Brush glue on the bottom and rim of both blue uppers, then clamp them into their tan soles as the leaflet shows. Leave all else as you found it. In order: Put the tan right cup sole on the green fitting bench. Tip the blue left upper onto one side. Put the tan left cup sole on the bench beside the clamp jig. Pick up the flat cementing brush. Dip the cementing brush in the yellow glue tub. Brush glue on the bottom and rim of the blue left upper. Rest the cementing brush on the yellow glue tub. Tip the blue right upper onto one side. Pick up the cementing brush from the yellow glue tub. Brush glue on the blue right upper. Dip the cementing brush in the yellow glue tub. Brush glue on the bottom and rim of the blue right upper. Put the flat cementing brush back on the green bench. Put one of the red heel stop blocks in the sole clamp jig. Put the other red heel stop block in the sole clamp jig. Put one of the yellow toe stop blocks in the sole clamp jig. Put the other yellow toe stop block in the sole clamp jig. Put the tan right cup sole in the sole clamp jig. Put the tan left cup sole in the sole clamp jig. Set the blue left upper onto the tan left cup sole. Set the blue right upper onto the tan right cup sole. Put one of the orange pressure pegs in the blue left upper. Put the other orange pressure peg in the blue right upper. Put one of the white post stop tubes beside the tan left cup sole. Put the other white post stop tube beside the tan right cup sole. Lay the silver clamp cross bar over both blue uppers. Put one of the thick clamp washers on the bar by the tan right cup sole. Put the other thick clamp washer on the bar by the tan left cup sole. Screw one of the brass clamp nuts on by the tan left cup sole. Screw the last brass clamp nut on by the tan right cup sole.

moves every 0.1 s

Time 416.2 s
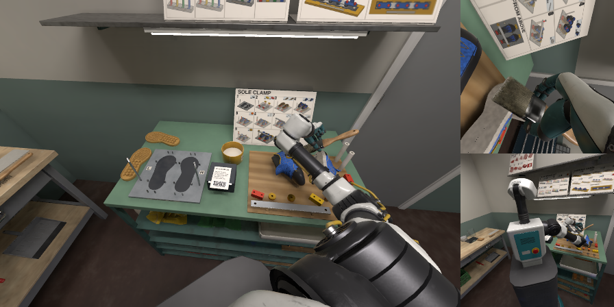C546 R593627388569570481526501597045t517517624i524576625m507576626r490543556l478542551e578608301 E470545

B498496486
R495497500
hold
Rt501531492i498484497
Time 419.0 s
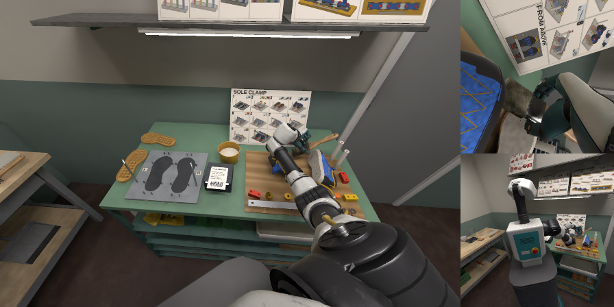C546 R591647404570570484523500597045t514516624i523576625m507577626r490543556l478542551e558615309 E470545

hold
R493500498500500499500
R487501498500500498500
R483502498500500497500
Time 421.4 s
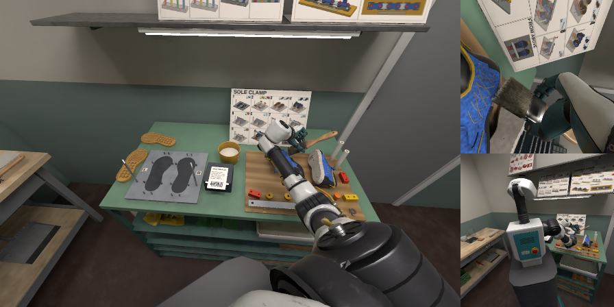C546 R582637395572567483523499597045t515516624i523576625m507576626r490543556l478542551e559618305 E470545

R504501480
R504500480
R504499480
R503497480
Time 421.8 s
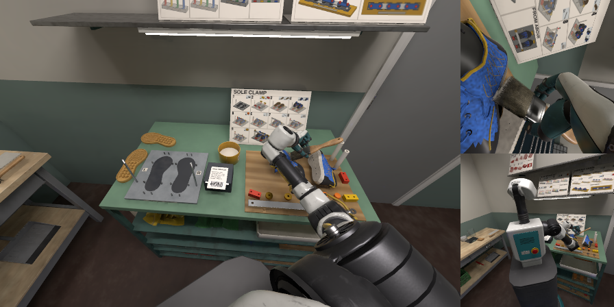C546 R584637387572567484523499597045t515516624i523576625m507576626r490543556l478542551e567619298 E470545

R502495480
R502493480
R502493480
R502493480
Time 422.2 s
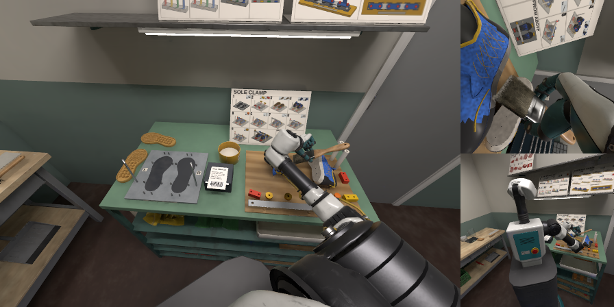C546 R584635380572567484523499597045t515516624i523576625m507576626r490543556l478542551e575617293 E470545

R502494480
R502496480
R502498482
R504498484
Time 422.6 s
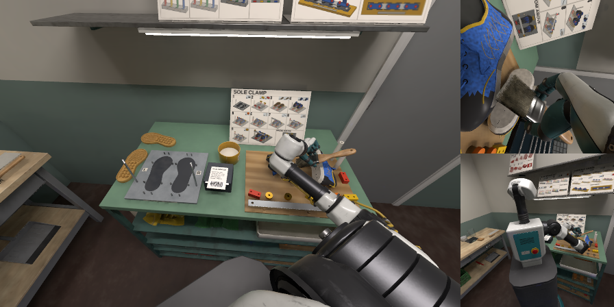C546 R586634372572567484523499597045t515516624i523576625m507577626r490543556l478542551e584613289 E470545

R507496488
R513491494
R516487501
R511489503
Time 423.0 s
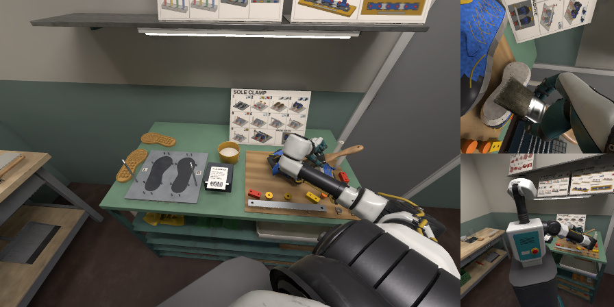C546 R591631370572567483523499597045t515516624i523576625m507576626r490543556l478542551e595600289 E470545

hold
hold
hold
hold
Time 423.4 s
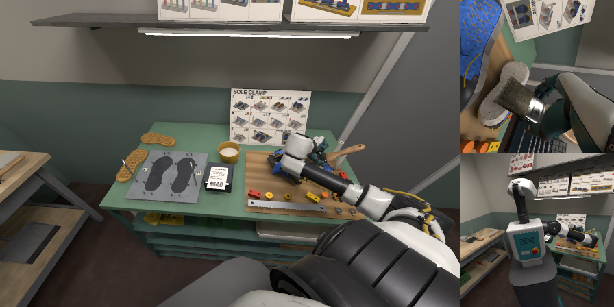C546 R591631370572567483523499597045t515516624i523576625m507576626r490543556l478542551e598596289 E470545

hold
R499504513500499500500
R498510528501498500500
R495517541500498499500
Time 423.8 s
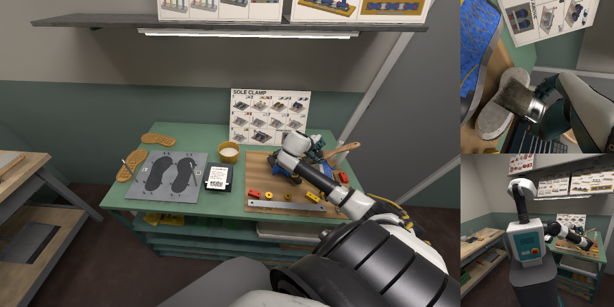C546 R591634378572567485522499598045t515516624i523576625m507576626r490543556l478542551e590605291 E470545

R493519548500498497500
R491521551500498497500
R492521550500498497500
R492518545499497497500t504531492i499485498m499483494
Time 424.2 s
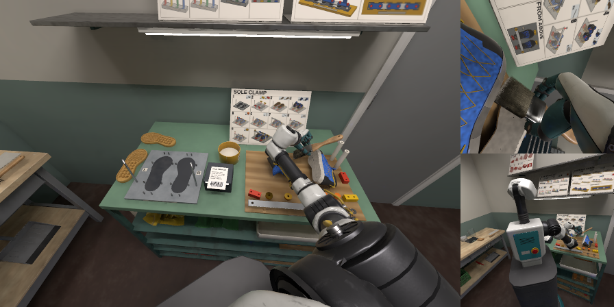C546 R589643398575565484521500598045t515516624i523576625m507576626r490543556l478542551e565617302 E470545

R494514536500497497500
R496509523
R498503509501499499500
hold
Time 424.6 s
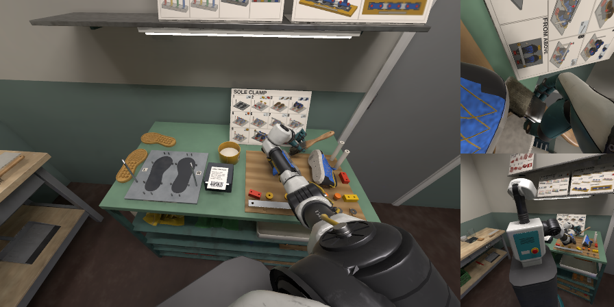C546 R588647407576563486519500598045t516516624i523576626m506576625r490543556l478542551e553615310 E470545

R500498499
R500498499
hold
R498498498t501531492i499485497m499484495
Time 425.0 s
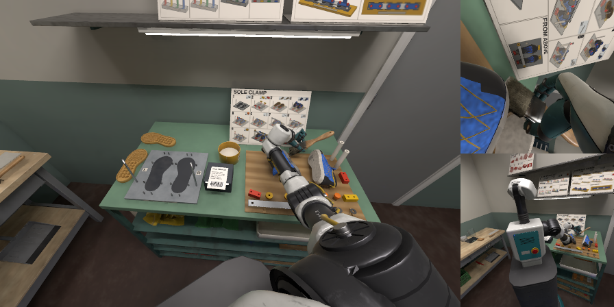C546 R588647407577563486518499598045t516516624i523576626m506576625r490543556l478542551e553615310 E470545

R493499497
R488501495499499499500
R486501493
R489501491
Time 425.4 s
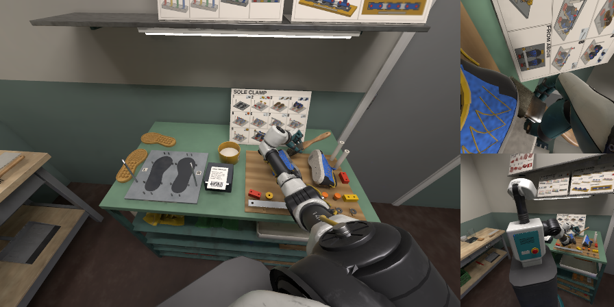C546 R583648406577562486517500598045t516516624i523576626m506576625r490543556l478542551e552616309 E470545

R495500487
R501499482
R504497479
R504497479
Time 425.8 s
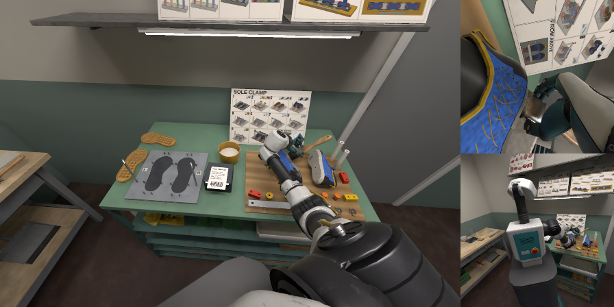C546 R584648399577562486517500598045t516516624i523576626m506576625r490543556l478542551e556620304 E470545

R504497479
R504498480
R503500480
R504500480t500531492
